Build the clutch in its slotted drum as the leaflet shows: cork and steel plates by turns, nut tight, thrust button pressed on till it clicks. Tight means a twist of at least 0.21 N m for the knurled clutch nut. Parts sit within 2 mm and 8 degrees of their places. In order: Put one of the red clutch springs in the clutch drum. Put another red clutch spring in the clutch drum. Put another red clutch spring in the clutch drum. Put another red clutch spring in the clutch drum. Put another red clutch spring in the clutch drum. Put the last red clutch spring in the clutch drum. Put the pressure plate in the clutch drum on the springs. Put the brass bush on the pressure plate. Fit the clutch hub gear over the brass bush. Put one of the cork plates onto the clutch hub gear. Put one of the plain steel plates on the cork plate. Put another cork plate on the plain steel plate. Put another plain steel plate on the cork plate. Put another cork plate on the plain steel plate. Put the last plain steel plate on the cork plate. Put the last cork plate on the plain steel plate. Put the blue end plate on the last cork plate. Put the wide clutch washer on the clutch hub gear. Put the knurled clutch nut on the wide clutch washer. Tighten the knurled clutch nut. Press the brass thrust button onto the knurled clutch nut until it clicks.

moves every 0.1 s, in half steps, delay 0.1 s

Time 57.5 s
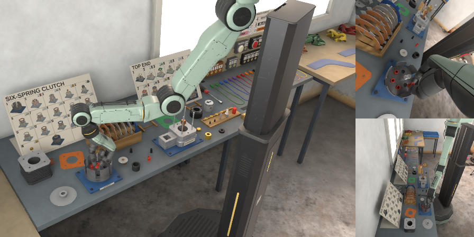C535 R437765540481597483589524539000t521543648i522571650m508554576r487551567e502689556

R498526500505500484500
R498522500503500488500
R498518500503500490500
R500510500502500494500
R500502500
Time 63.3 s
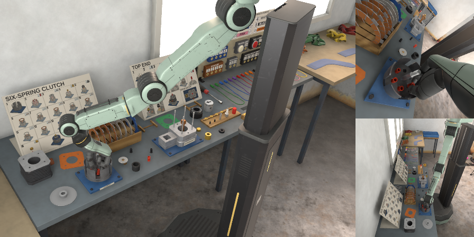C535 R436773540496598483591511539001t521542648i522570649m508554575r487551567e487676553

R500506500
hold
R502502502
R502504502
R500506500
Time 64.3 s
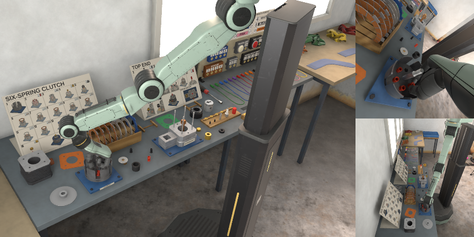C535 R436775540496598483591511540001t521542648i521570649m508554575r487551567e486675553

Rt500499500i500501500
hold
Rt500499500i500501500
hold
Rt500499500
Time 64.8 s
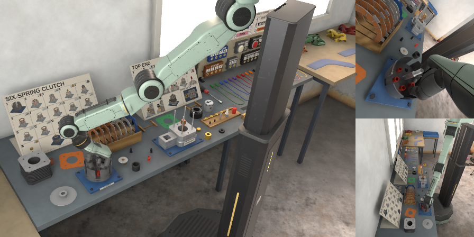C535 R436775540496598483591511540004t521540649i521572650m508554575r487551567e486675553

hold
hold
hold
Ri500499500
R500498500
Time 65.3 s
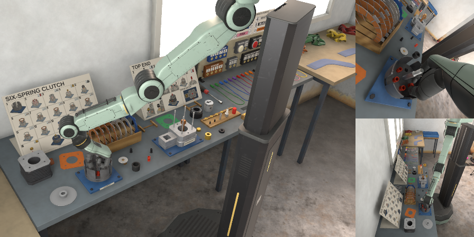C535 R436775540496598483591511540004t521539649i521572650m508554575r487551567e486675552

R500494500
R500484500t500499500i500501500m500500502r500499504
R500470500t499499500m500499508r500499506
R500470500500500504500i500502500m500499506r500499508
R502478500499500510500t499499500m500499509r500499507
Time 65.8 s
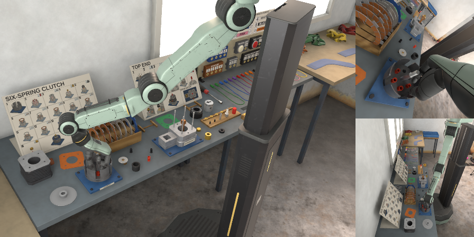C535 R436769540495598483591512540005t520539649i521573650m508552581r487550573e491680554

R504484502495500514500m500500506r500499506
R506486502495500516500i499501500m500500506r500499504
R504488502495500516500
R504484500496500520500m500500502r500499501
R504476500494500525500t500499500i500501500
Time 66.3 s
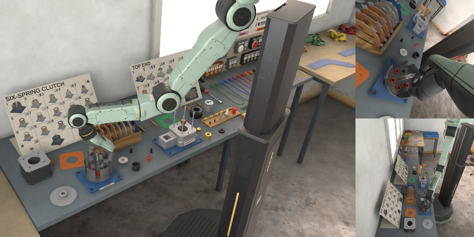C535 R437765540479595479588528539006t520538649i521575650m508552588r487549579e506692558

R504470502494500523500t500495500i500505500
R504466502494500521500
R511464507496496524500t500496500
R519466514496490528500i499502500m500500501
R538478529502480526500
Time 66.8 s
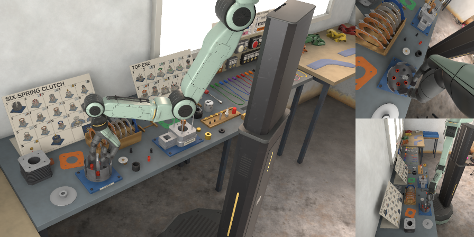C535 R438755541458587473577550540013t520533649i521579650m508552589r487548580e523700562

R562498547514468519500
R575510556521460510500
R575514558524458504500
R573516558528458498500
R573516558532458493500
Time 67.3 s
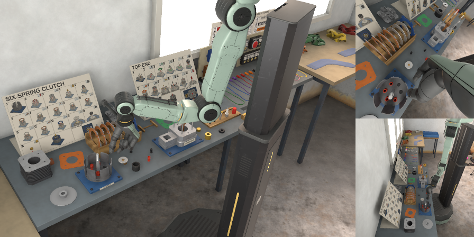C535 R458756556461588473552545573014t520533649i520580650m508552590r487548580e549706569

R571514556533460487500
R568514553531462483500
R562514549528464478500
R558514547526464472500
R556512546523464468500
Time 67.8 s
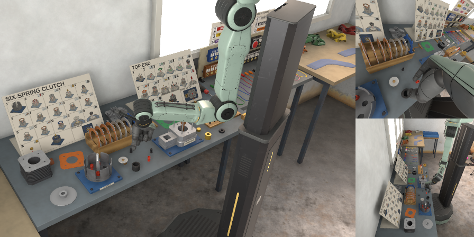C535 R477760571486598488525516596014t520533649i520580650m508552590r487548580e564707573

R554512544521466468500
R543528533516474475500
R526550520511484483500
R511558509
R502548502502498498500
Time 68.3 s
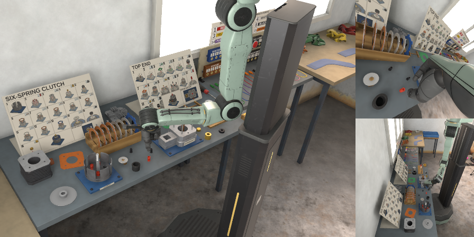C535 R488770579507600499506500600014t520533649i520580650m508552590r487548580e568706575

R500530500
hold
hold
hold
R500502500
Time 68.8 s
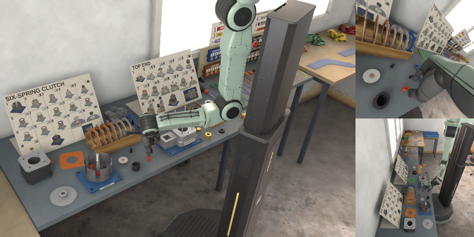C535 R488774579507600500505500600014t520533649i520580650m508552590r487548580e567706575

R500514500i500499500
R502526500t500504499i500496499m500500499r500500499
R502534500t500501500i500499500m499500500r500500501
R502534500i500499500r500500501
R500530500t500503499i500497499m500500499r500500499
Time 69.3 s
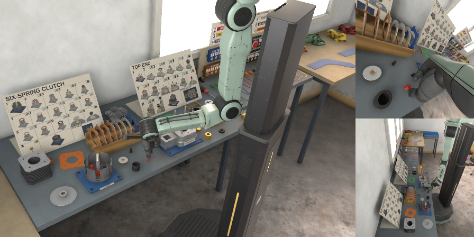C535 R488780579507600500505500600011t520535648i520578650m508552589r487548580e567706574

R500524500t500508498i501492498m500500496r500500496
R500514500t500500501i500500501m500501500r500501500
Rt500498501i500502501m500500501r500500501
Rt500501500i500499500m500500501r500500501
Rt500500501i500499500m500500501r500500501
Rt500504500i500496500
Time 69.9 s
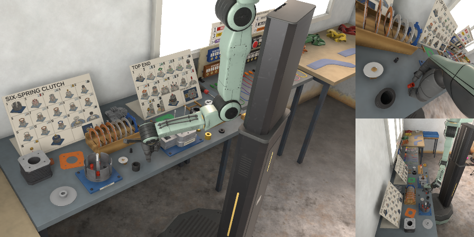C535 R488785579507600500505500600007t520538649i521575650m508552589r487548579e566706574

hold
Rt500505500i500496500
Rt500504500i501496500
Rt500504500i501496500
Rt500501499i500498499
Rt500505498i500495498m500500498r500500498
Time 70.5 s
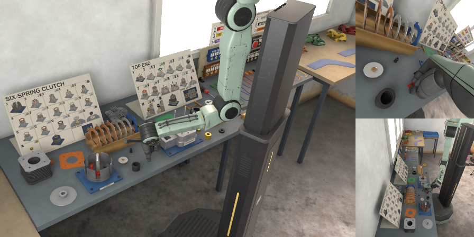C535 R488784579507600500505500600001t520541649i522571650m508552589r487549580e566706574

Rt501509497i501492497m500500496r500500496
Rt501510497i501492497
Ri501492497m500500496r500500496
Rm500500496r500500497
Rm500500496r500500497
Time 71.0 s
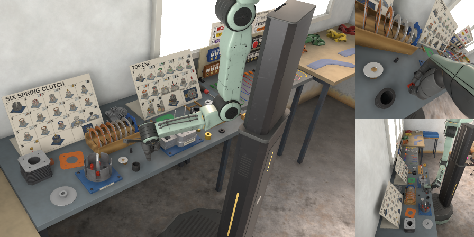C535 R488785579507600500505500600000t520542648i521570649m508553585r487549575e566706574

Rm500500496r500501497
hold
R500496500m500500496r500501497
R500478500
R500458500m500500497r500501497
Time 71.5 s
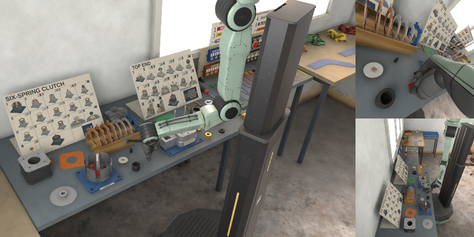C535 R488784579507600500505500600000t520543648i521570649m508553579r487550571e566706574

R500434500500500504500m500501497
R500416500500500506500
R496410494499500510500r500501499
R485412487499500514500
R470420474496500520500
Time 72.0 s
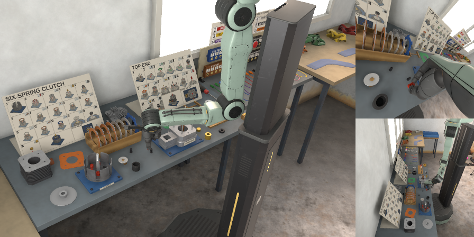C535 R487763578500600499505501600000t520543648i521570649m508554575r487551568e571706576

R455428464492502527500
R446434458492502529500
R442438457490500531500
R440440455488500531500
R442440455488500527500
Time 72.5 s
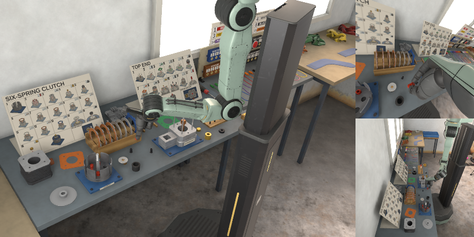C535 R474745569477597493505508600000t520543648i521570649m508554575r487552568e567706575

R442438455490498523500
R440440457490498521500
R438440457487498517500
R440442457487496513500
R445456460489496507500
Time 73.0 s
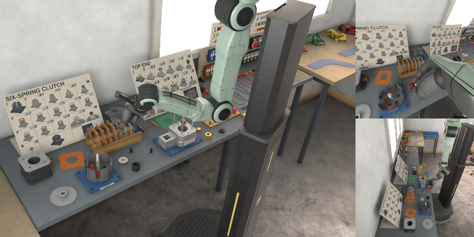C535 R456727556457589483501519598000t520543648i521570649m508554575r487552568e555707570

R451474466490498501500
R458498473494498495500
R466522479499498486500
R477548484502500478500
R485570491504500470500
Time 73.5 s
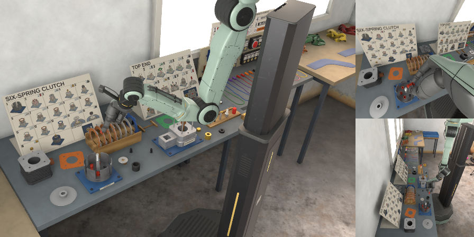C535 R443725546461589476501526597000t520543648i521570649m508554575r487552568e538704562

R490586497505500465500
R492592499507500463500
R494588498509500465500
R494582498508500469500
R496574498506500471500
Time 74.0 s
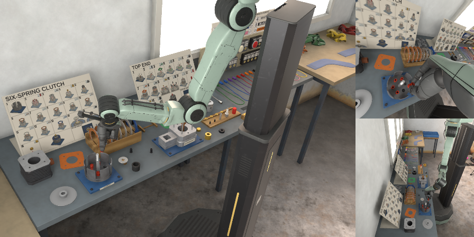C535 R442750545493598483508518598000t520543648i521570649m508554575r487552568e525700557

R498566500504500476500
R498560500505498482500
R496556500503498488500
R498548498503500490500
R500540500501500492500
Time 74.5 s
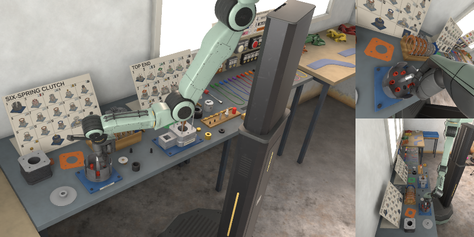C535 R442766546511598487510512599000t520543648i521570649m508554575r487552568e515696554

R500528500502500494500
hold
hold
hold
R500500500
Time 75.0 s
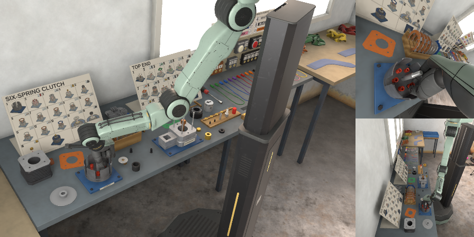C535 R442772545517598488511510599000t520543648i521570649m508554575r487552568e511693553

R500502500
R500504500
R500506500
R500504500
R498504502
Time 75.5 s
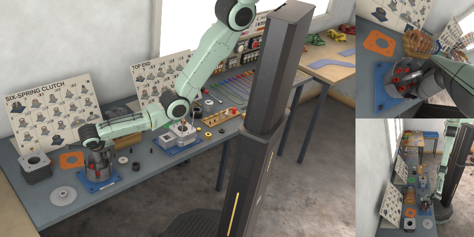C535 R442773545516598488511510599000t520543648i521570649m508554575r487552568e511693553

hold
R500504500
R500506500
hold
R500500500
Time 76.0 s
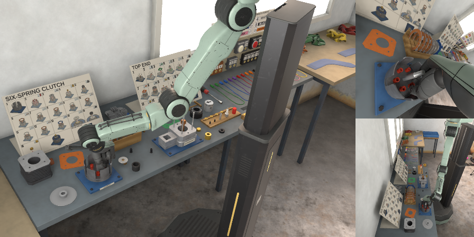C535 R442775546516598488511510599000t520543648i521570649m508554575r487552568e510693552

hold
hold
Rt501504499i501496499
Rt499500500i500499500
Rt500499500i500501500
